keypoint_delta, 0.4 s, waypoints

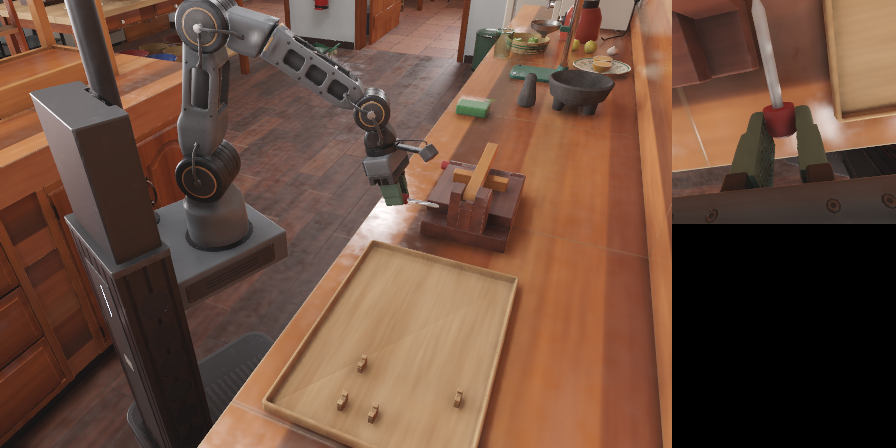R 120 541 886, 29 95 -14, -43 0 -90, 21. Base. Camera 643, -1 57 82, 100 1 0

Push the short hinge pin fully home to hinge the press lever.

R524496539493500484511500521 B500500500
